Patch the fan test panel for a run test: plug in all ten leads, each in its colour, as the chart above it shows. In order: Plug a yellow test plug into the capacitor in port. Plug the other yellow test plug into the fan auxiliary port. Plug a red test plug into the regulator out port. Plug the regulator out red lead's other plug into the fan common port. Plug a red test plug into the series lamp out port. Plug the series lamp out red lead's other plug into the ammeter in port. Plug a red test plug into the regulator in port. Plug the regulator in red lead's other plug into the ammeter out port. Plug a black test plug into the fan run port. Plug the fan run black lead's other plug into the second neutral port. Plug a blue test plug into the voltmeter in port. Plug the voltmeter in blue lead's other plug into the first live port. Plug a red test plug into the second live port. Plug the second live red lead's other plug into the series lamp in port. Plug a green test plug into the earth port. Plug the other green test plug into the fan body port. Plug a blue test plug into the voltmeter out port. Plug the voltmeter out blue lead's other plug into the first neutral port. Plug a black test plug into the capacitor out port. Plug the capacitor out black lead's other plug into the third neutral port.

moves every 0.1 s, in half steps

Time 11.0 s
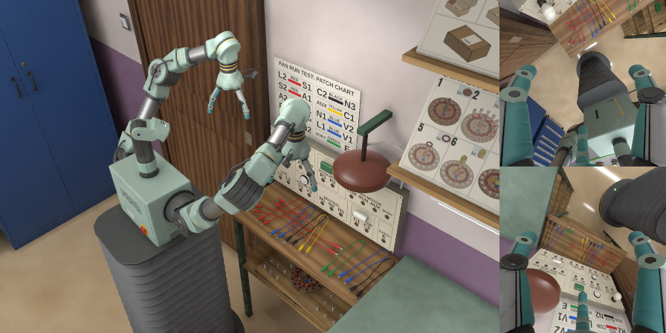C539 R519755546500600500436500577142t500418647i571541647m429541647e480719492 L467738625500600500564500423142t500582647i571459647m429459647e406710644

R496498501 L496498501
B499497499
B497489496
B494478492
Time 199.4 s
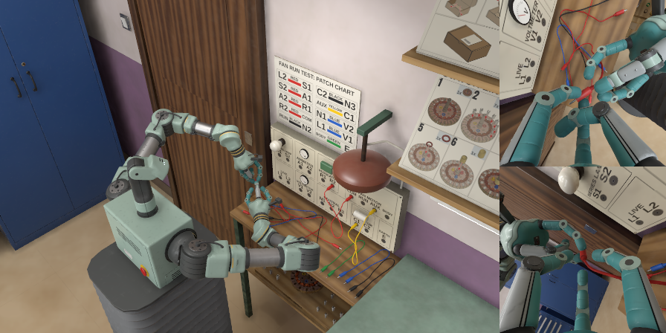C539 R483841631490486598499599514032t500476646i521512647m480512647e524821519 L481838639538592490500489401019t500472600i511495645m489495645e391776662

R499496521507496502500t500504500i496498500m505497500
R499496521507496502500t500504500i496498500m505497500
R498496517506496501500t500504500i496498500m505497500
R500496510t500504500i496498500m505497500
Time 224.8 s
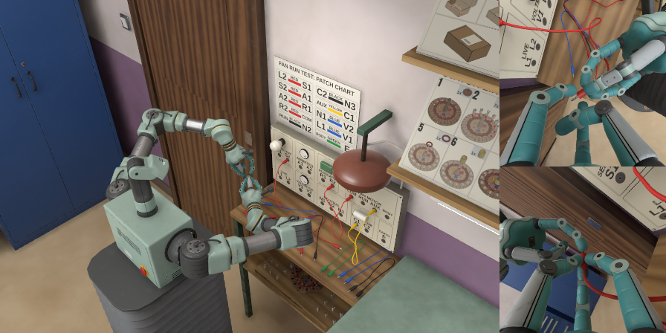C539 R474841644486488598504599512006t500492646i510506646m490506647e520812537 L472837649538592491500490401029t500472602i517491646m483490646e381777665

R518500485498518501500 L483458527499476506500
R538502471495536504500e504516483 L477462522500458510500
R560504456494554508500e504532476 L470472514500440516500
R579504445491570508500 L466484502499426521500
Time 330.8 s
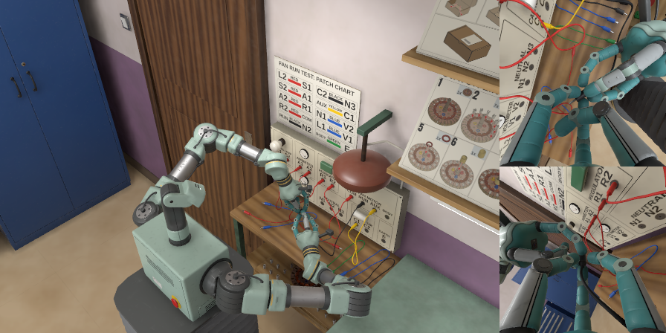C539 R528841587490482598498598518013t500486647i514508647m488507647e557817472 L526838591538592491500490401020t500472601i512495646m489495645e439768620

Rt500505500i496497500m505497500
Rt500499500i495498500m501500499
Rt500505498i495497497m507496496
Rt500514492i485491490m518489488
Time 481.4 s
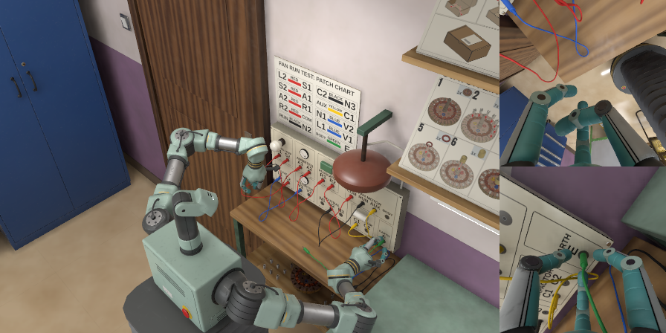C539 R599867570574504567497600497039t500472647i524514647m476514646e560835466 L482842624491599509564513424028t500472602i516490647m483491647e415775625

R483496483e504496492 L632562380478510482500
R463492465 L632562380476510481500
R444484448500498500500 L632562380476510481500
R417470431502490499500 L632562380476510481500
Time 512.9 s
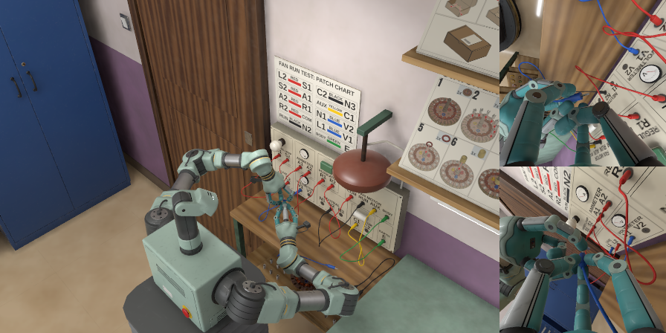C539 R511842602497475597505597526006t500488646i510506647m491506646e552840490 L510839609536593511492492599032t500472602i520491645m481490644e424801626

Li497500502m502500502
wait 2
Li498500500
Lt500499501
Lt500499502
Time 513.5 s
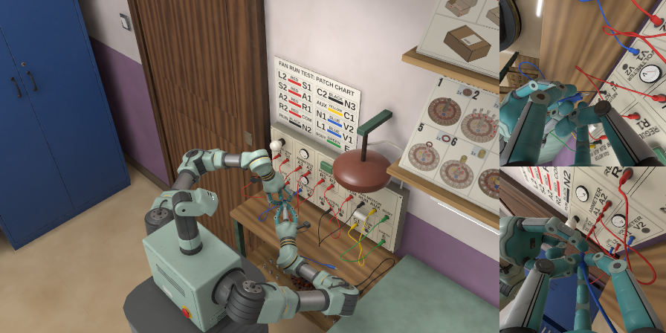C539 R511842602497475597505597526006t500488646i510505647m491506646e552840490 L510839609536593511492492599029t500471603i517491647m483490646e424801626

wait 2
L499488506
L497476515
L485464536498500504500
L469456554494500508500
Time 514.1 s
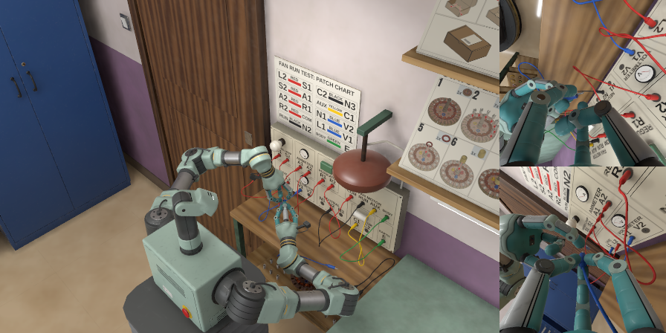C539 R511842602497475597505597526006t500488646i510506647m491506646e552840490 L509836612536593510492492599029t500471603i516491646m483490646e424800626

R500496500 L446462579487500516500
R501496502497502500500 L425474594481500521500
R510492509493504504500 L411488600476500525500
R518488516485506507500 L412496594476500525500
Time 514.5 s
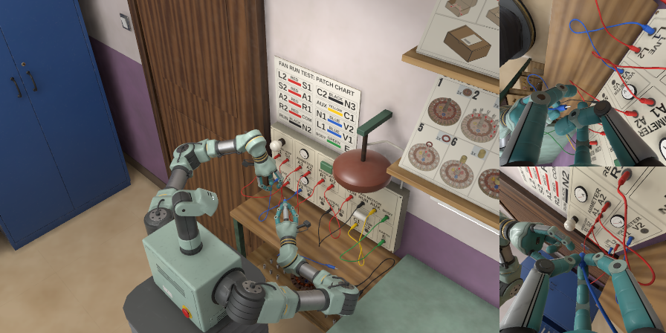C539 R511842603498476597504597524006t500488646i510506647m491506646e552840490 L498833626526597501493501600029t500471603i516491646m483490646e416795627

R525486524482508510500 L428498573480500519500
R526484522481508508500i480487486m518488487 L447500549486500514500
R518488516 L469498526
R511492507
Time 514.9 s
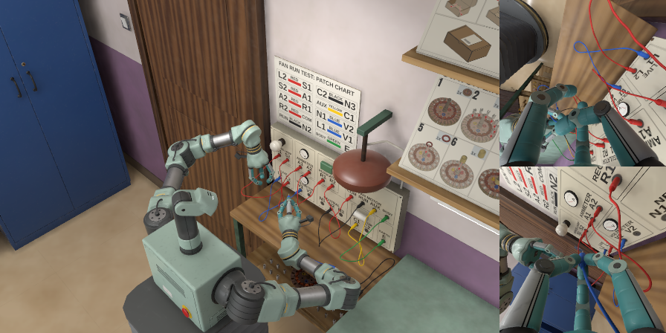C539 R515841607503485599501599515006t500488646i510505647m491505646e553835492 L490833634519598494493508599029t500471603i516491646m483490646e411792628

R504494502496500501500
R502496499
R500496497498500501500
hold
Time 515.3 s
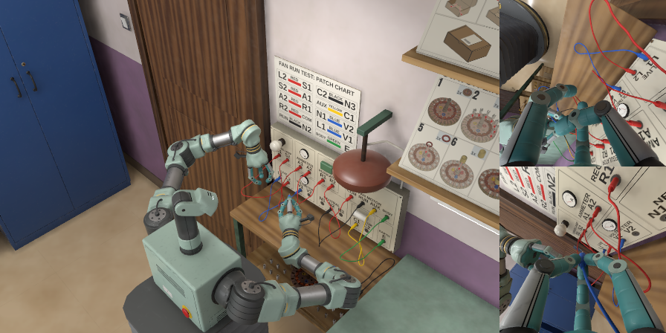C539 R515841607503486599501599514006t500488646i510505647m491505646e554834492 L490833634518598494493508599029t500471603i516491646m483490646e411792628

hold
hold
B500501500
B499509500
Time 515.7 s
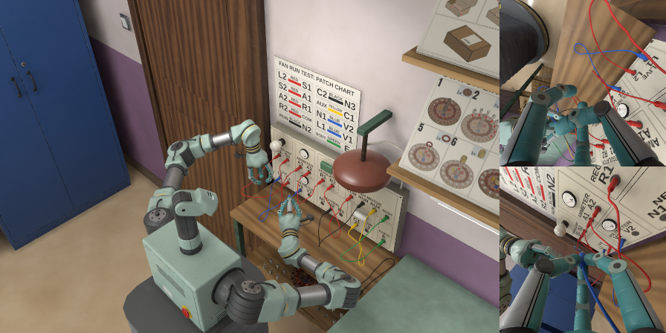C539 R515841607503486599500599514006t500488646i510505647m491505646e553834492 L490833634518598494492508599029t500471603i516491646m483490646e411792628

B499522501
L496498501 B498533501
B498535501
B498525501
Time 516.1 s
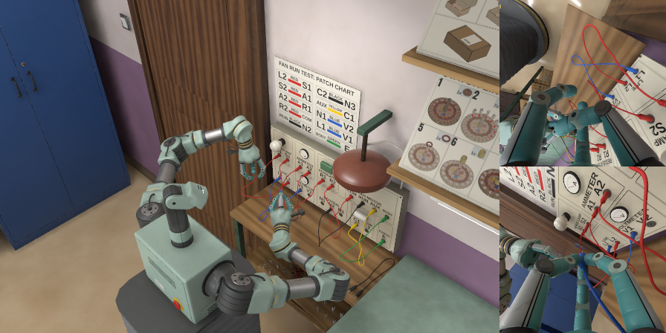C539 R505841616503487599501599513006t500488646i510505647m491505646e546834500 L480833643519598493492508599029t500471603i516491646m483490646e403792635

hold
hold
hold
hold
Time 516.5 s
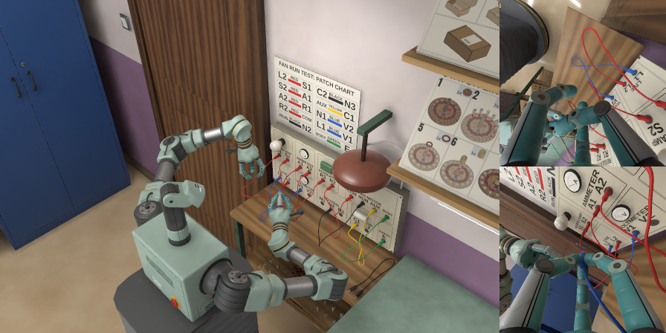C539 R507841615503486599500599514006t500488646i510505647m491505646e544834501 L481832642518598494493507599029t500471603i516491646m483490646e402792637

hold
hold
hold
hold
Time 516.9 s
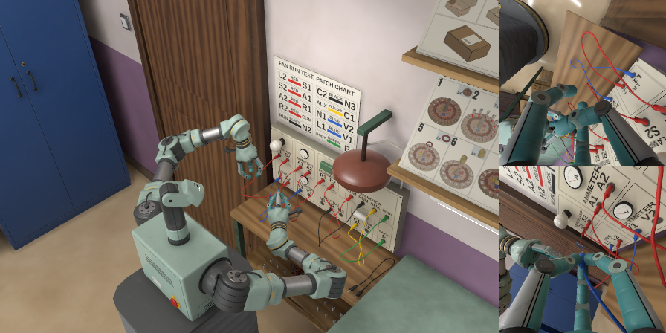C539 R505841617503487599501599513006t500488646i510505647m491505646e544834502 L479833644519598493492508599029t500471603i516491646m483490646e401792637

hold
hold
hold
hold
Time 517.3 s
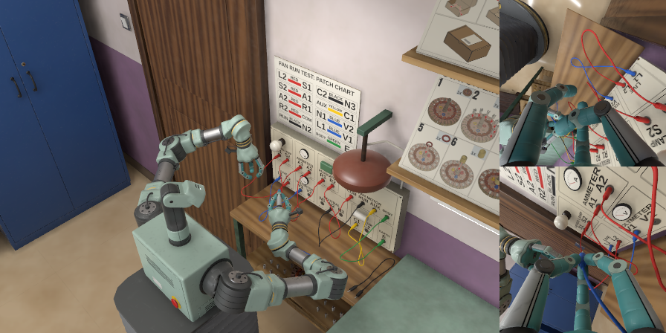C539 R506841616503486599500599514006t500488646i510505647m491505646e544834502 L480833643518598494492508599029t500471603i516491646m483490646e401792637

hold
hold
R495484504 L496498498501506502500
R487468513503502500500 L493500501505516503500
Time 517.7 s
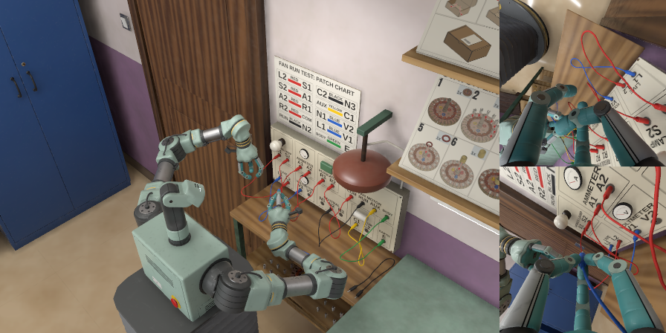C539 R505840617503486599500599514006t500488646i510505647m491505646e544834502 L479833643518598494493508599029t500471603i516491646m483490646e401792637

R475438529506506501500 L484502506508532506500
R462412542509508498500 L473504512510548509500
R452390555512510498500 L466506515513560513500
R447378562512510498500e462458592 L461508519514570514500
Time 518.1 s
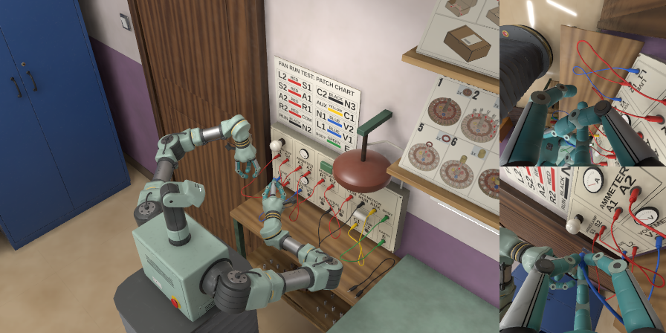C539 R500828623506482598501598518006t500488646i510505647m491505646e541832510 L476834645512599495516503599029t500471603i516491646m483490646e400790637

R444372564512512498500e454454598 L458510519516574513500
R446372563510512500500e451450595 L458510519514576514500
R451392548507516502500e448458587 L458510519513576513500
R461422528501520504500e451480566 L458510519512578511500
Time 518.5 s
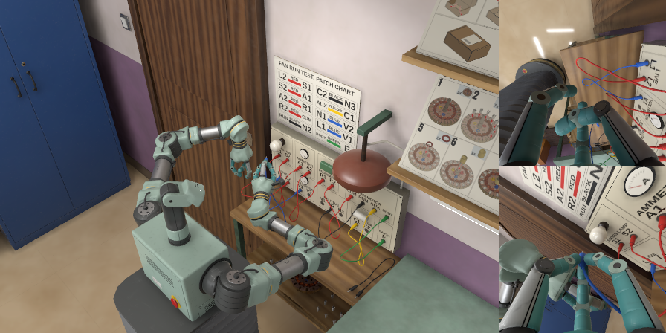C539 R492810633513478597503597522006t500488646i510505647m491505646e534825523 L469836649504600499552498585029t500471603i516491646m483490646e398787637

R480478488492528506500e459512539 L458510519510578509500
R502530452484536508500e465556508 L458510519509578508500
R517580421476542509500 L458510519508578506500
R529610406475546510500t500517490i479486484m519487486 L458510519505578503500
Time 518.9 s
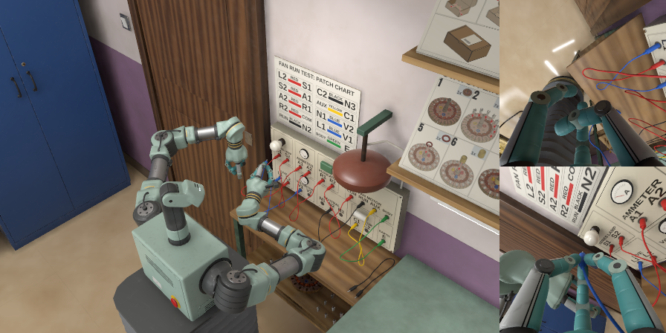C539 R493815627530486594502599514006t500488646i510505647m491505646e529830527 L463838652501600503582498558029t500471603i516491646m483490646e394785637

R534632409475548508500t500519488i477484482m521485484 L458510519503578500500
R538646424479550507500t500522486i474483479m524484481 L457510520502578499500
R540660448483550504500i473483478m525484480 L455510521499578496500
R541666468487550503500e424598474 L455510521498578494500
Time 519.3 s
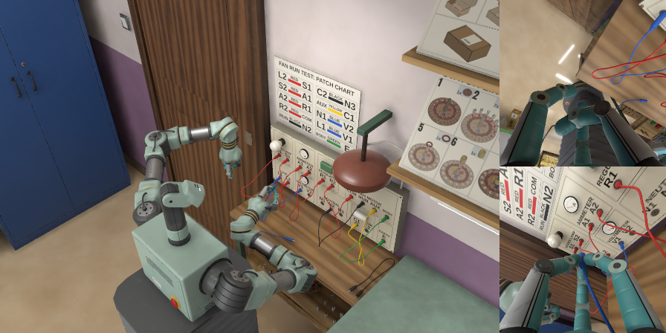C539 R499837616553497585501600503005t500489646i509505646m491505646e521848521 L457840655503600503598497521029t500471603i516491646m483490646e388785636

R544666484491548502500e422580484 L455510521495578491500
R547656497496544501500e427560496 L455510521495578488500
R555628517498536501500 L455510521494578487500
R564596533500526500500 L457512520493578485500
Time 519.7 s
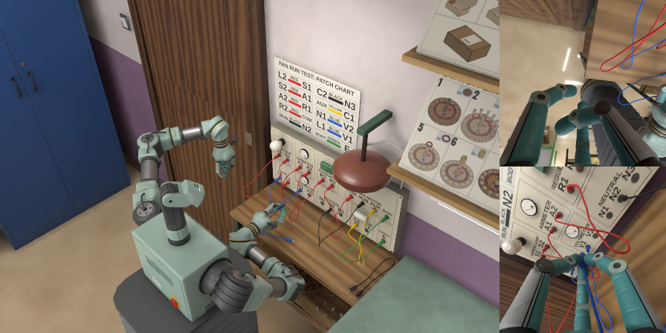C539 R507859617570500571500600500005t500489646i509505646m491505646e510859519 L450842659509600497598491482029t500471603i516491646m483490646e380786636

R573560551 L457512520492578484500
R579536564 L457512520490578482500
R583520569i472484477m527484478 L458510522490576482500
R577514568 L460508520492570484500
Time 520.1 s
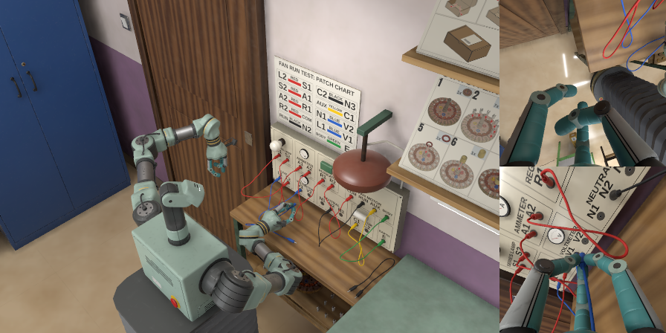C539 R519866626574499568501600501005t500489646i509505646m491505646e508856524 L444844662515598488582481446029t500471603i516491646m483490646e374788635

R564510556 L467506517493558485500
R549506540 L475504510495544488500
R530502524 L484502506498528491500
R516498510500500500500
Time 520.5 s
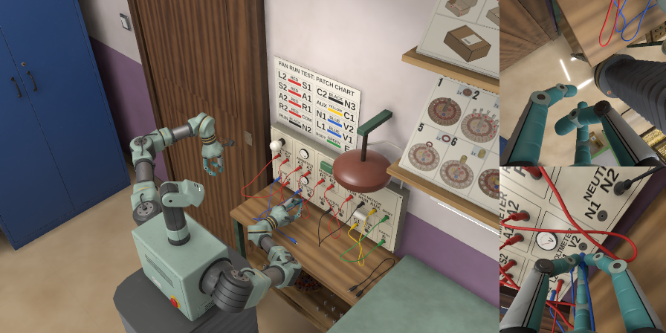C539 R526868633573499568500600500005t500489646i509506646m491505646e508851529 L440845664517597481566475430029t500471603i516491646m483490646e372789634

hold
hold
R500496497
hold
hold
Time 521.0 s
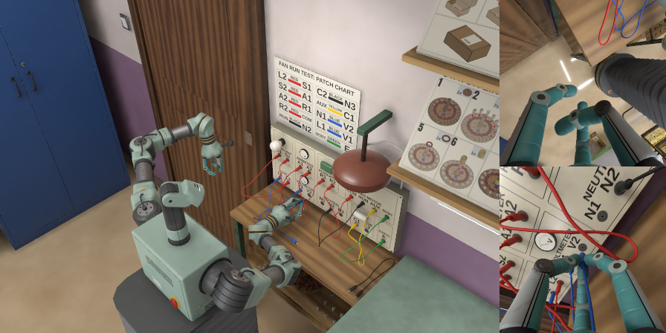C539 R526868633574500568500600500005t500489646i509506646m491505646e508851529 L440846664518597481565474429029t500471603i516491646m483490646e372789634

hold
L501496494
hold
hold
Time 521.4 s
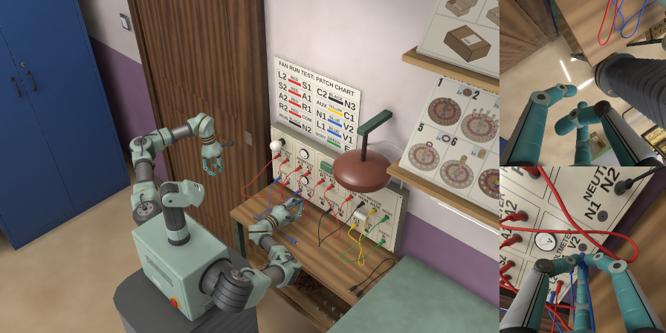C539 R526868633574500568500600500005t500489646i509506646m491505646e508851529 L440846664518597481565474429029t500471603i516491646m483490646e372789634

hold
R504498502
R510498509
R517498517 L500496497
R521498522500502500500
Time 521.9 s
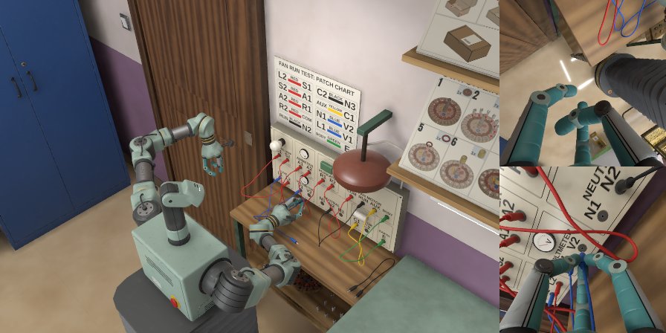C539 R527868635574500568500600500005t500489646i509506646m491505646e507850530 L440845664518597481565474429029t500471603i516491646m483490646e372789634

R522498521
R524496519
R522496518
R521496516
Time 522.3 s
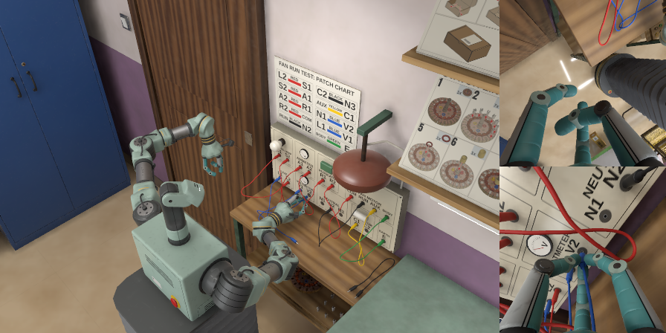C539 R531868638574499567501600500005t500489646i509506646m491505646e505847533 L440845664518597481565474429029t500471603i516491646m483490646e372789634

R521496516
R523496515
R519496513
R519496510
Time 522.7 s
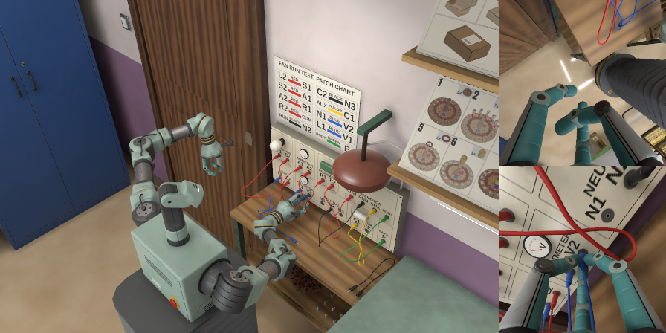C539 R532868640574499567501600500005t500489646i509506646m491505646e504846535 L440845664518597482565474429029t500471603i516491646m483490646e372789634

hold
hold
R518496509
hold
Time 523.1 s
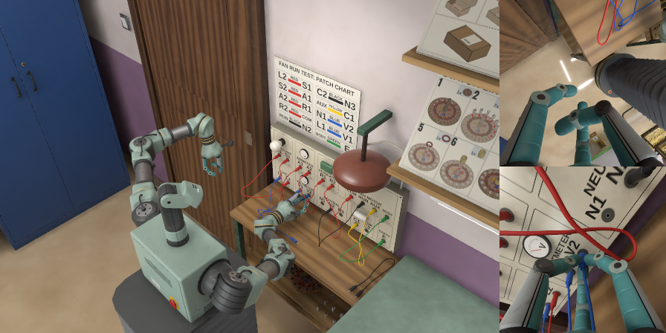C539 R532868640574499567500600500005t500489645i509505646m492505645e503846535 L440845664518597481565474429029t500471603i516491646m483490646e373789635

L502498499
hold
R516496507
R510496500
R503496495
R502496493
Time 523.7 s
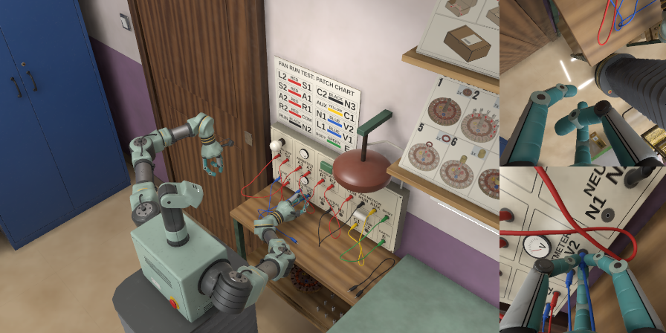C539 R532868640574500567500600500005t500489645i509505646m492505645e504846535 L440845664518597481565474429029t500471603i516491646m483490646e373789635

hold
hold
hold
hold
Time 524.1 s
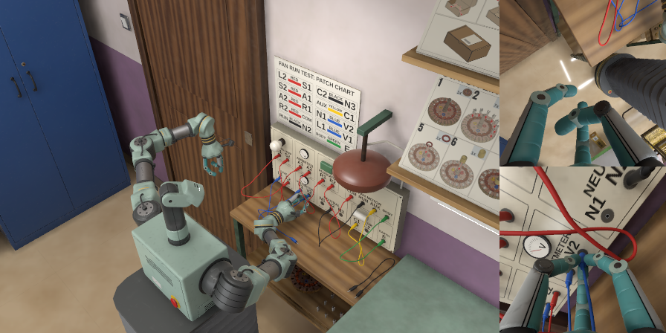C539 R532868640574500567501600500005t500489645i509505646m491505646e505847534 L440845664518597481565474429029t500471603i516491646m483490646e372789635

hold
hold
hold
hold
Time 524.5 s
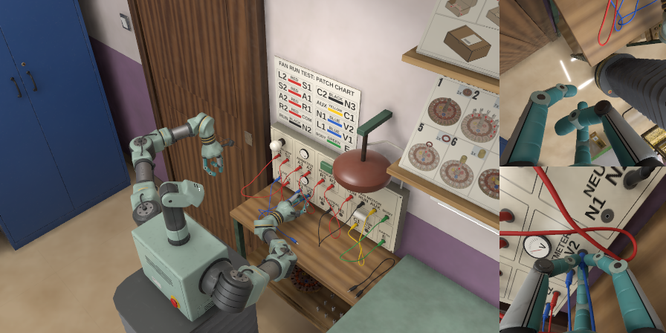C539 R532868640574500567501600500005t500489645i509505646m491505646e505847534 L440845664518597481565474429029t500471603i516491646m483490646e372789634

hold
R503496495
R505496496
R510496500
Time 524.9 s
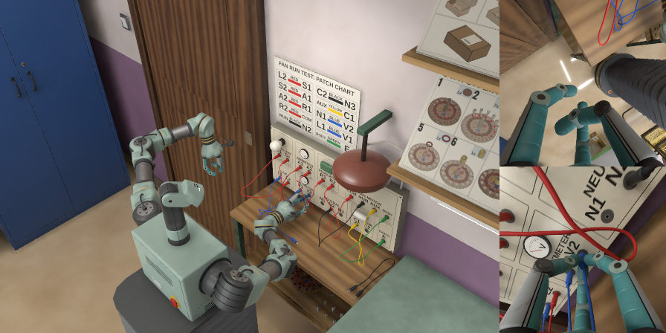C539 R532868639574500567500600500005t500489645i509505646m491505646e505847534 L440845664518597481565474429029t500471603i516491646m483490646e372789634

R514496504
R518494509
R522494511
hold
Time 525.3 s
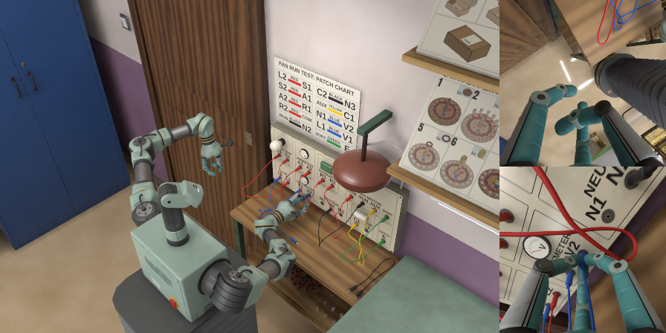C539 R533868640574500567500600500005t500489645i509505646m491505646e504846535 L440845664518597481565474429029t500471603i516491646m483490646e372789634

hold
R514496504
hold
hold
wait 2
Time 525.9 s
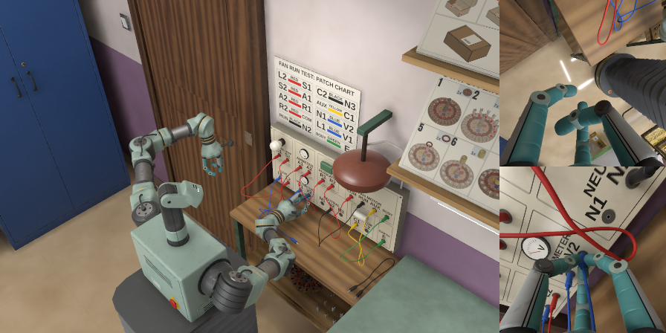C539 R533868640574500567500600500005t500489645i509505646m492505645e504846535 L440845664518597481565474429029t500471603i516491646m483490646e372789635

hold
R510496500e501490507
R503496495e504494502
R502496493e506496501
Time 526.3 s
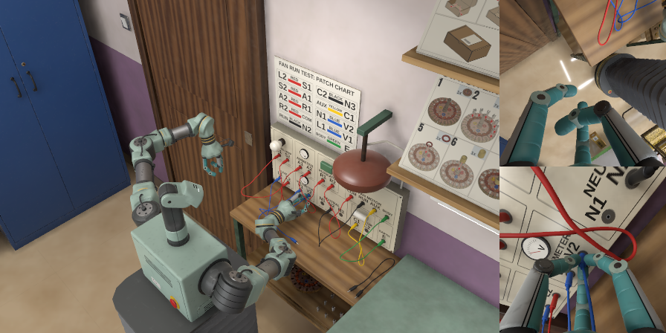C539 R533868640574500567500600500005t500489645i509505646m492505645e504845535 L440845664518597481565474429029t500471603i516491646m483490646e373789635

R501496492e503498500
hold
R499496493
L499496496500500500500
